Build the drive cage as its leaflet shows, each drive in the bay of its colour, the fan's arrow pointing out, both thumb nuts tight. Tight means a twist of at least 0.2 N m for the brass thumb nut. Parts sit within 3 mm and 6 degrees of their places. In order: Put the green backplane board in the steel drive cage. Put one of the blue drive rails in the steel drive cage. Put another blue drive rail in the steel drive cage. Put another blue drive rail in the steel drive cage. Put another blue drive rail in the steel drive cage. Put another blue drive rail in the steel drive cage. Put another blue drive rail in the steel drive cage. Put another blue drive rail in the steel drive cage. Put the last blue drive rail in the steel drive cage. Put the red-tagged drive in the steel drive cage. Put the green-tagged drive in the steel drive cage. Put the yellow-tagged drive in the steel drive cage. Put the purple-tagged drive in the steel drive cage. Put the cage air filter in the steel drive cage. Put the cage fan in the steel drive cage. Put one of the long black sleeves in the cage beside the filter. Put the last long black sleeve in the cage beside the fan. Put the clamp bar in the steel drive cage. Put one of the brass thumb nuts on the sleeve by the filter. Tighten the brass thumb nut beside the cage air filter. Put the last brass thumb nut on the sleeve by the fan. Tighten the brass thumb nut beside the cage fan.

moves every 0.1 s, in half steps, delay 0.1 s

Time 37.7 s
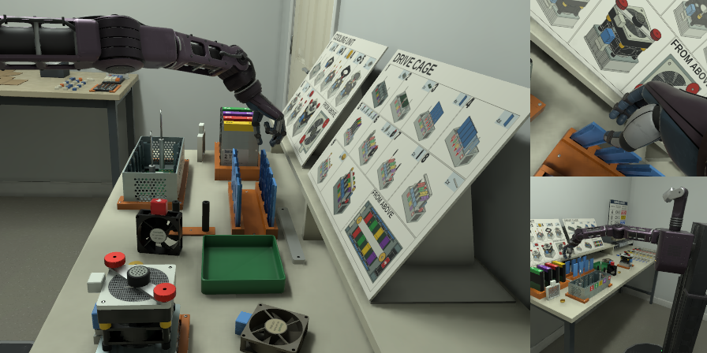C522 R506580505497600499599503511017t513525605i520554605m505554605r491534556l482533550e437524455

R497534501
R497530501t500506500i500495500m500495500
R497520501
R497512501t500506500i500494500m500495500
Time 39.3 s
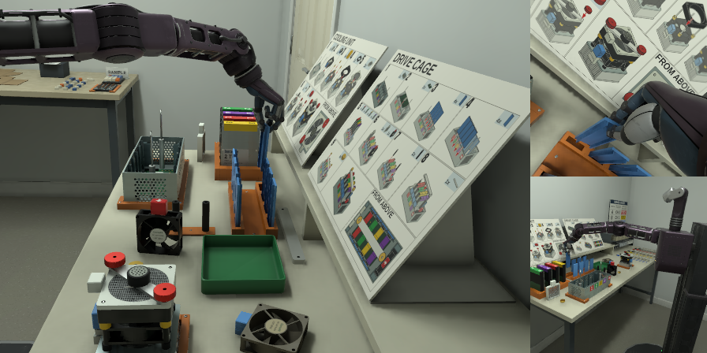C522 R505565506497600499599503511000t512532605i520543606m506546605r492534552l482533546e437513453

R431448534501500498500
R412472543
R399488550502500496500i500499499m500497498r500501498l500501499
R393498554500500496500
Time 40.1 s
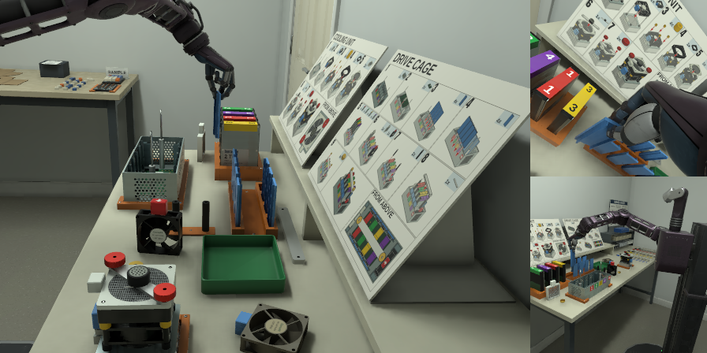C522 R471556524502600500599498511000t512532605i520543606m505546605r492535549l482535544e431498457

R408502545501500498500
R422514539501500498500e474490541
R439528531501500498500e475494539
R463540518e486506529
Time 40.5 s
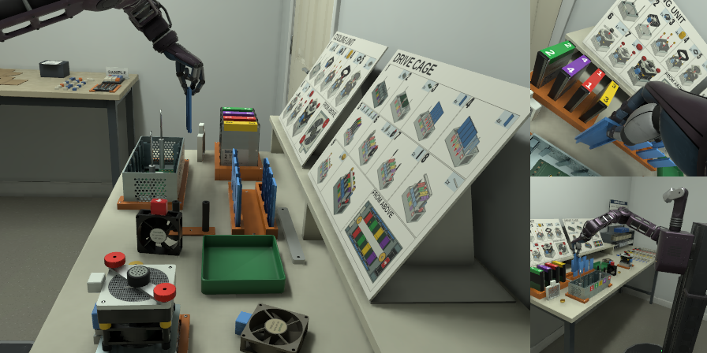C522 R453559533504600500599496510000t512532605i520543606m505546605r492535549l482535544e426496465

R483542508
R496528500t503510497i500500499r500501499
R497512501
hold
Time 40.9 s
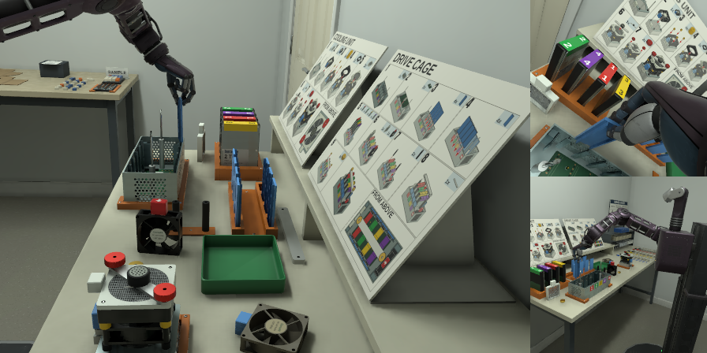C522 R451565534503600500599497510000t512532605i520543606m505546605r492535548l482535544e426498467

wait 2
R498498499
hold
R498498499500504500500
R496498498500510500500e501510503
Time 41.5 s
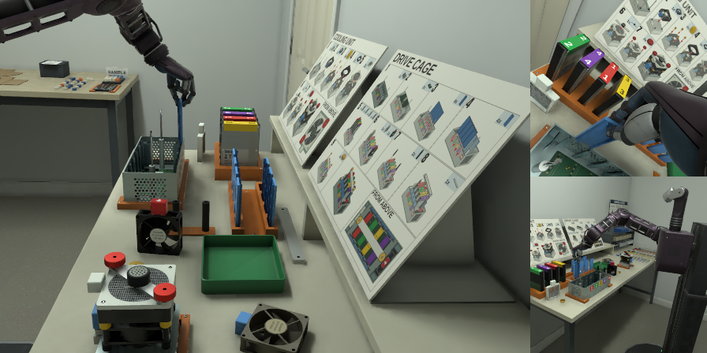C522 R451565534503600500599497510000t512532605i520543606m505546605r492535548l482535544e426498467

R496500498502514501500e504514502
R498500499503514499500
R498500499503514499500e504516506
R496498498502512501500
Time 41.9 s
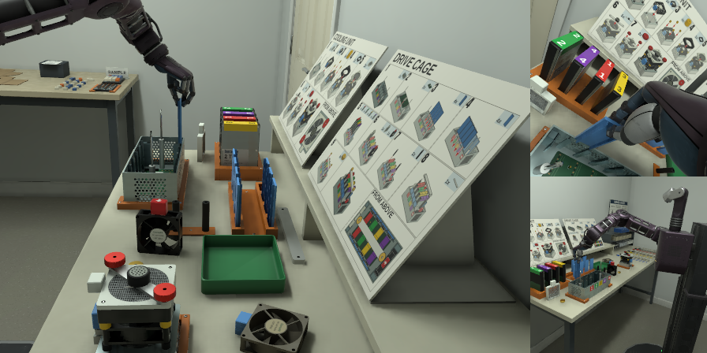C522 R451565534504600502600496500000t512532605i520543606m505546605r492535548l482535544e426501468

R497502496502512501500
R498504499500510500500
R497504501500506500500
hold
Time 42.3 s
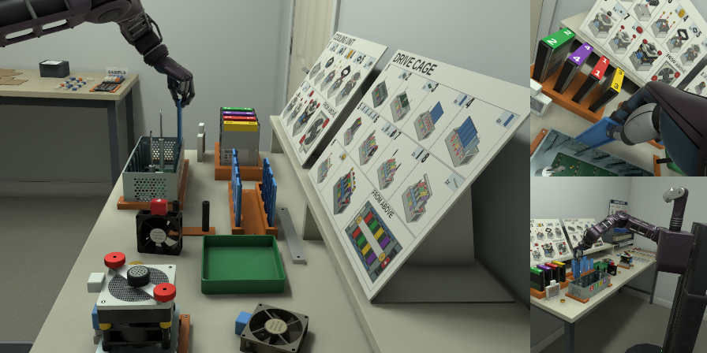C522 R451565534503600502600497494000t512532605i520543606m505546605r492535548l482535544e426503469

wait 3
R498498499
R496498498
hold
R496498498
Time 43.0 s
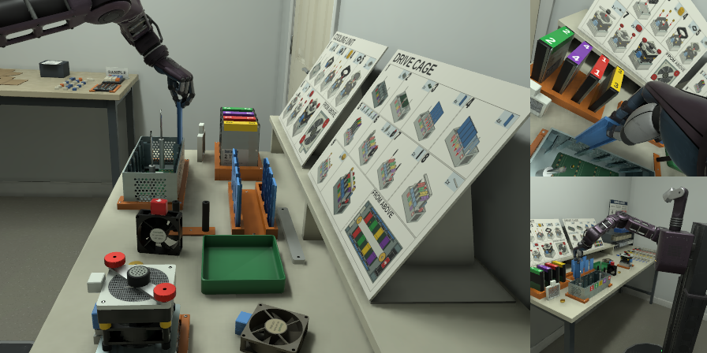C522 R451565533503600502600497493000t512532605i520544606m505546605r492535548l482535544e426503468

hold
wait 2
R497500501500498500500
R497502501502494501500
R499502502502492501500
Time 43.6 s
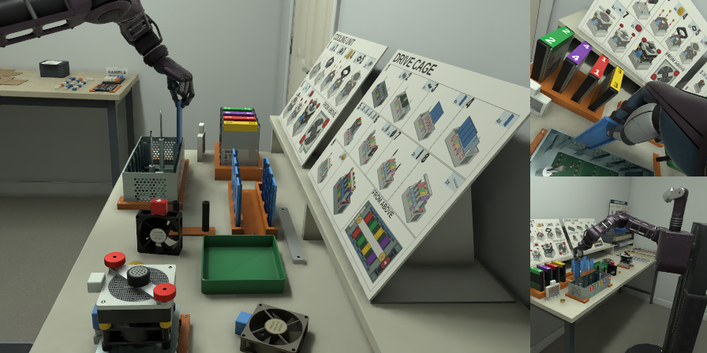C522 R451566533503600502600497494000t512532605i520544606m505546605r492535548l482535544e427503468

R499502502502494501500
R497506501
R497510501
R497512501
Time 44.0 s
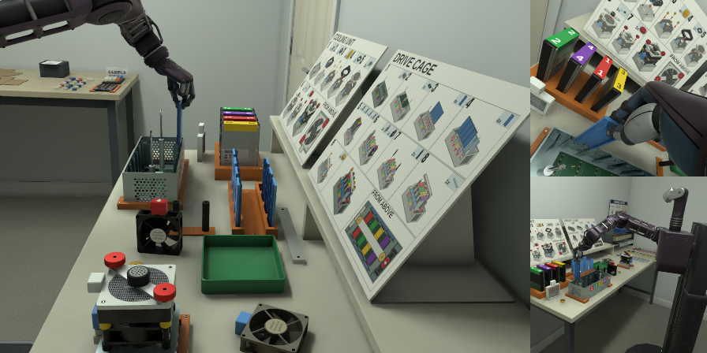C522 R451567534502600503600498498000t513532605i520544606m505546605r492535548l482535544e427503467

R497510501
R498508499
hold
hold
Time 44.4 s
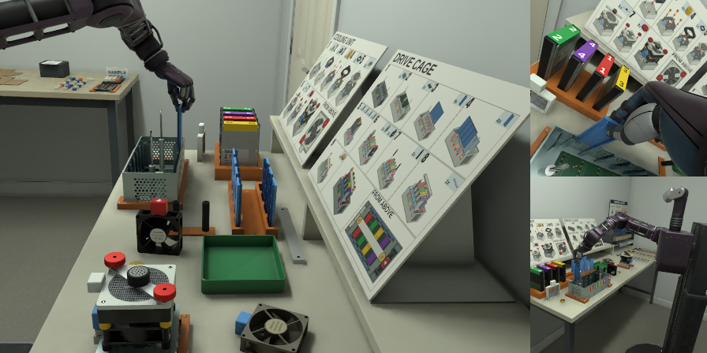C522 R451569534502600503600498498000t513532605i520544606m505546605r492535548l482535544e428504468

hold
R497514501503498499500e499500502
R497534501e502514505
R496550500e506534505
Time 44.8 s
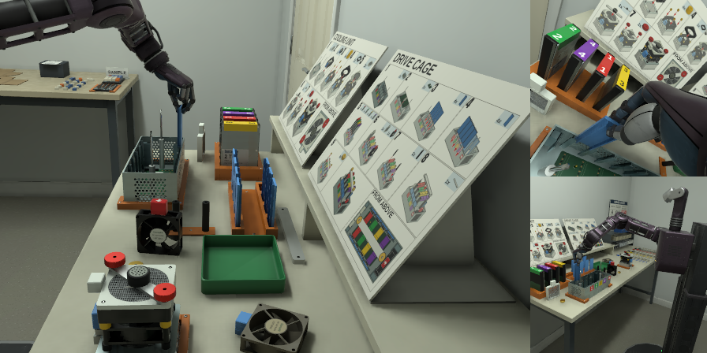C522 R451571534502600504600498498000t513532605i520544606m505546605r492535548l482535544e428505468

R496556500e508544506
R497558501t503509497i500498499e508548502
R497554501
R497544501
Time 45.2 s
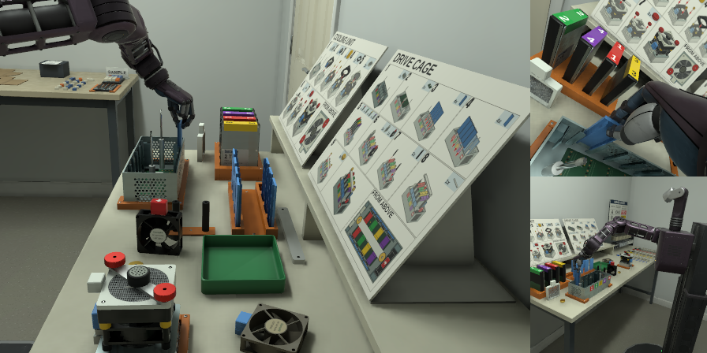C522 R451584534502600504600498498000t513532605i520544606m505546605r492535548l482535544e429515469

R498530499t502507498m500498499e504530502
Rt501503499i499500500m500499500
R498502499t500499500i500502501m500501500
Rt500497500i500504501m500504500
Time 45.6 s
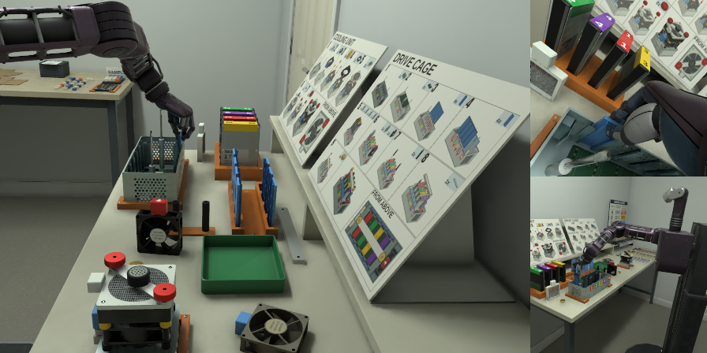C522 R451587534502600504600498498001t513531605i520544606m505546605r492535548l482535544e429518469

Rt500495500i500506501m500506500
Rt500492499i499509499m500508500r500499503l500499502
Rt500496499i500508499m500504500l500498503
Ri500505499l500499502
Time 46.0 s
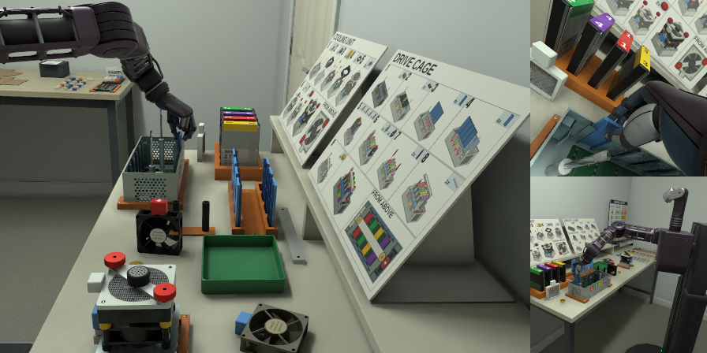C522 R451588534502600504600498498014t513525605i519551606m505553605r492535549l482534545e430518469

Rr500500502l501498503
hold
Rr500500502
Rl500500501
Rr500500502
hold
R497488501r500500502l500501501
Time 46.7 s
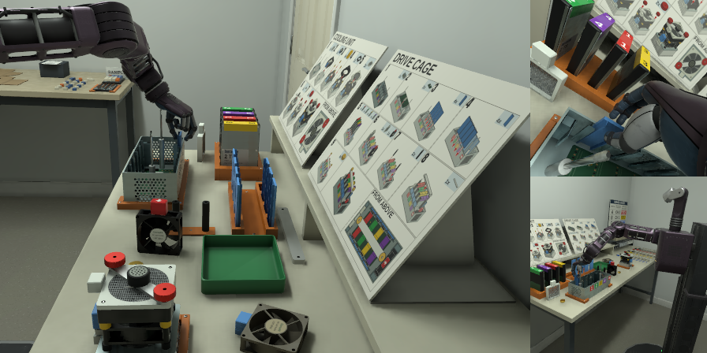C522 R451588534502600504600498498017t513525604i520554606m505554605r492534554l482532549e430518469

R497468501e496470498
R503450495e497452492
R513444486500498500500e503454484
R530456474499498502500e512466470
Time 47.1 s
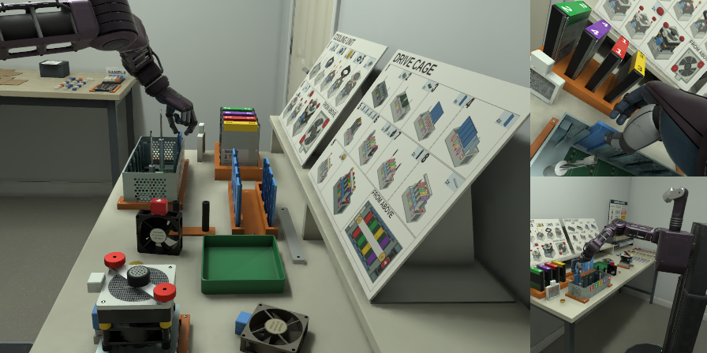C522 R451581533503600505600498499017t513525604i520554606m505554605r492534555l482533550e429511467

R546476464499498502500
R561490454499496502500
R575496442497494501500
R581498434497494501500
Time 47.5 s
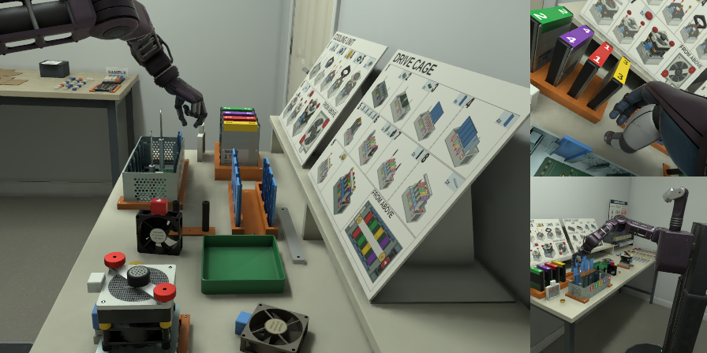C522 R462576526501600504600499501017t513525604i520554606m505554605r492534555l482533550e434509458

R585498431497496501500e523502440
R585498431499496502500e520502443
R583498435499494502500
R584498433497494501500
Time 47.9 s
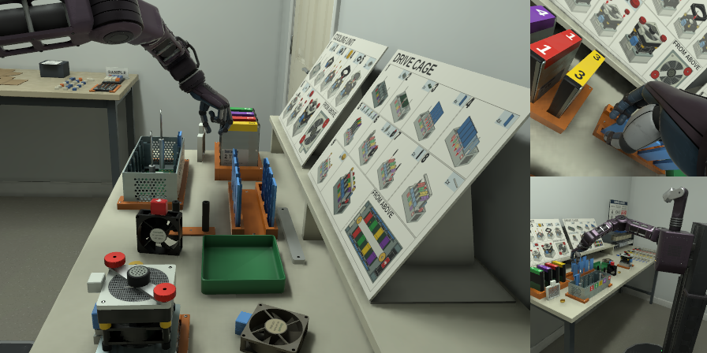C522 R479576512499600503600500505017t513525604i520554606m505554605r492534555l482533550e439510446

R583498435497494501500
R582498437497496501500
R579498440497496501500
R572498445497496501500e504516486
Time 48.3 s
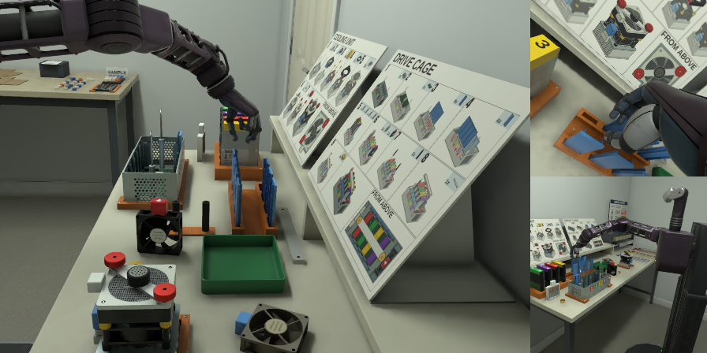C522 R498576497498600500600502509017t513525604i520554606m505554605r492534555l482533550e441514438

R556498456499496502500
R539502469
R522510482
R509514491499498497500
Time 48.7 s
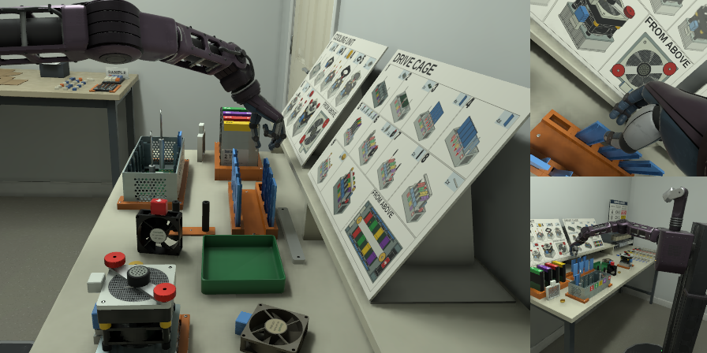C522 R507577490496600500599504511017t513525604i520554606m505554605r492534555l482533550e441517438

hold
hold
hold
hold
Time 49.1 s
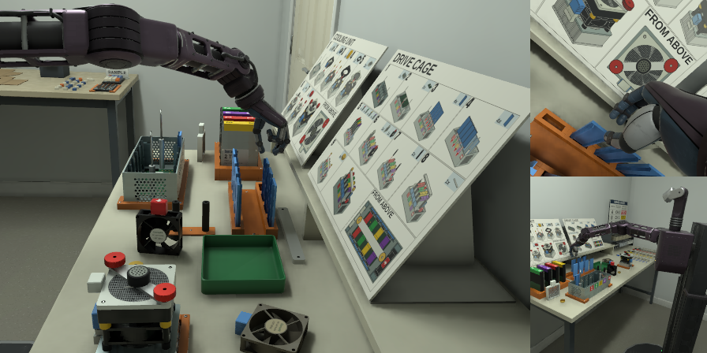C522 R508578489497600500599503511017t513525604i520554606m505554605r492534555l482533550e441518437

R499500502
R498506504
R499520506499500502500
R499530506
R498536504
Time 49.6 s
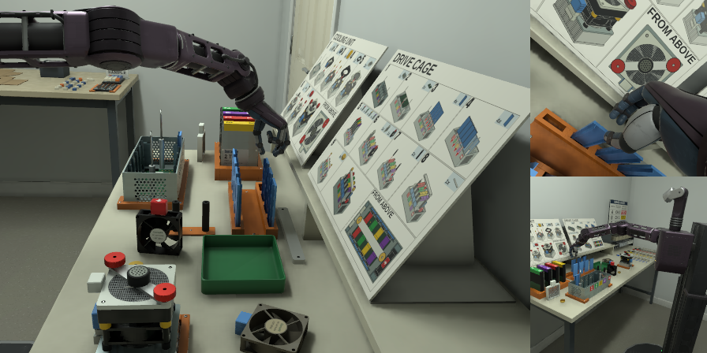C522 R508582490496600499599504511017t513525604i520554606m505554605r492534555l482533550e441521439

R497530501t500504500i500494499m500495500
R497522501
R497512501i500494500m500495500
Rt500503500i500496500m500495500
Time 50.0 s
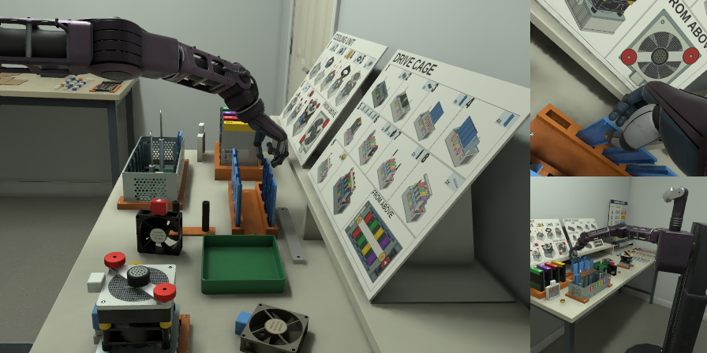C522 R508587490496600499599504511009t513528604i520549605m505549605r492534555l482533550e441524440

Rt500503500i500496500m500495500
Rt500503500i500495500m500495500
Rt500503500i500495500m500496500
Rt500502499i500499499m500499499
